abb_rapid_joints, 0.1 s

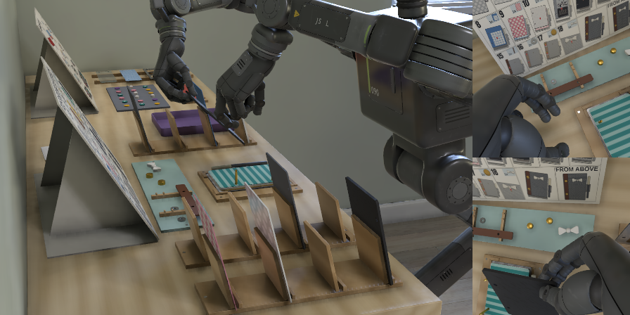R joints 125 48 -112 91 -51 68 -117, 504 -146 165, -49 64 -59, 74 -6 -67, 0, tips 15 41 124, 24 54 125, 6 54 125, -10 43 56, -22 42 51. L joints 122 49 -94 113 98 -74 75, 459 119 185, -29 -34 -90, -95 -1 31, 34, tips 15 -22 124, 24 -71 125, 6 -71 125, -10 -40 66, -21 -39 60. Torso joints 190. Base. Camera 825 1296 531, -27 -90 -33, -96 29 0
T_ROB_R: MoveAbsJ [125.2,47.7,-112.2,90.8,-51.4,67.7,-116.7], vmax, fine, tool0;
T_ROB_R: g_MoveTo 0.0;
T_ROB_R: Set_thumb [14.7,41.5,124.2];
T_ROB_R: Set_index [23.8,53.9,125.1];
T_ROB_R: Set_middle [6.2,54.0,125.3];
T_ROB_R: Set_ring [-10.1,43.3,55.6];
T_ROB_R: Set_little [-22.0,42.0,50.8];
T_ROB_L: MoveAbsJ [122.4,49.3,-93.7,112.6,98.2,-74.3,75.0], vmax, fine, tool0;
T_ROB_L: g_MoveTo 33.8;
T_ROB_L: Set_thumb [15.2,-22.5,124.0];
T_ROB_L: Set_index [23.8,-71.3,125.4];
T_ROB_L: Set_middle [6.4,-71.3,125.4];
T_ROB_L: Set_ring [-9.8,-40.3,66.0];
T_ROB_L: Set_little [-21.4,-39.3,59.7];
Set_torso [189.7];
Set_base [0.0,0.0,0.0];

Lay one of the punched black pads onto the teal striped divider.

T_ROB_R: MoveAbsJ [119.9,38.8,-112.4,82.2,-43.8,76.4,-112.3], vmax, fine, tool0;
T_ROB_R: Set_thumb [20.5,80.1,101.9];
T_ROB_R: Set_index [19.6,36.4,116.5];
T_ROB_R: Set_middle [4.5,34.0,113.3];
T_ROB_R: Set_ring [-10.4,42.8,55.6];
T_ROB_R: Set_little [-21.5,41.6,51.1];
T_ROB_L: g_MoveTo 33.9;
T_ROB_L: Set_thumb [15.4,-22.0,124.0];
T_ROB_L: Set_index [23.7,-71.4,125.4];
T_ROB_L: Set_middle [6.3,-71.3,125.3];
T_ROB_L: Set_ring [-9.8,-40.4,65.6];
T_ROB_L: Set_little [-21.2,-39.4,59.7];
Set_base [-0.1,-0.1,0.0];
